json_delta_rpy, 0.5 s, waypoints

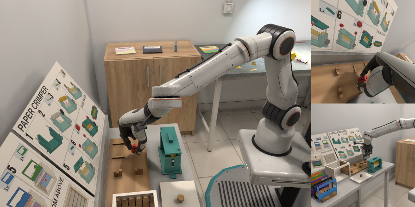R 658 221 63, 0 1 -100, 83 -55 0, 8, tips 21 44 176, 22 86 178, 9 62 98, -14 57 88, -30 57 79. Base. Camera 511 891 678, 8 -85 -53, -100 -9 -1

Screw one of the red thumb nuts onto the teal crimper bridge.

{"arm": {"position": {"x": -21.6, "y": 6.5, "z": 93.0}, "rotation": {"roll": -0.3, "pitch": 0.3, "yaw": 11.9}, "grip": 0.00, "thumb": {"thumb_x": 0.9, "thumb_y": 12.4, "thumb_z": -2.7}, "index": {"index_x": 1.5, "index_y": -10.3, "index_z": -3.3}, "middle": {"middle_x": 0.1, "middle_y": 0.1, "middle_z": -7.0}, "ring": {"ring_x": 0.2, "ring_y": 1.7, "ring_z": -7.0}, "little": {"little_x": -0.6, "little_y": 1.9, "little_z": -5.4}}, "base": {"forward": 0.2, "left": 0.0, "turn_left": 0.0}}
